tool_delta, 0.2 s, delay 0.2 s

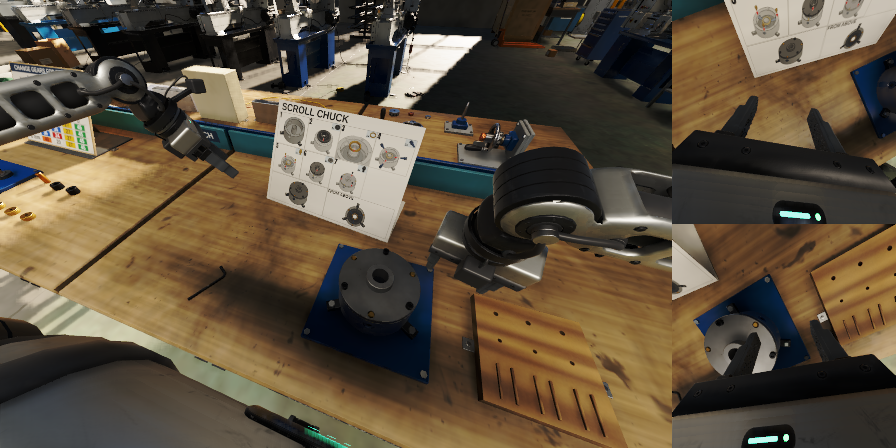R 198 323 191, 13 97 22, 84 1 -55, 70. L -256 286 459, 42 86 28, 56 0 -83, 70. Base. Head 19 47. Camera 495, 0 73 68, 100 0 0

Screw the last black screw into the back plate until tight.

R583557497516543467500 L500500500 B500500500 E500499
